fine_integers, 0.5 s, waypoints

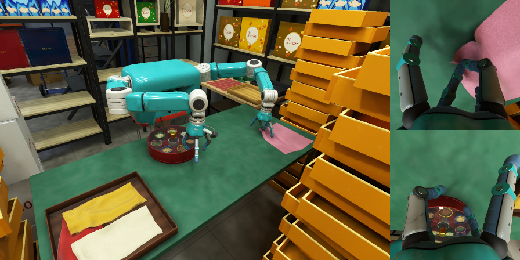R 542 -130 131, 0 0 -100, -57 -82 0, 50, tips 0 -32 123, 94 0 110, 0 32 123, -92 0 112. L 495 385 25, 0 1 -100, 0 100 1, 0, tips 0 23 122, 76 0 121, 0 16 117, -76 0 121. Base. Camera 1097 -560 648, -68 52 -52, 59 81 4
54160,-12981,13056,29980,-9289,85,5014,0,-3190,12284,9442,0,11017,0,3164,12290,-9196,0,11225,49519,38519,2517,-59,-31369,-157,0,0,2277,12229,7577,0,12112,0,1571,11660,-7617,0,12114,0,0,0

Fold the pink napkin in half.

54201,-12892,13145,29981,-9289,84,5044,0,-3136,12291,9638,0,10795,0,3205,12327,-9591,0,10889,49519,38519,3317,-59,-31368,-152,5094,0,3207,12321,9572,0,10879,0,-3229,12322,-9606,0,10885,49,1,2
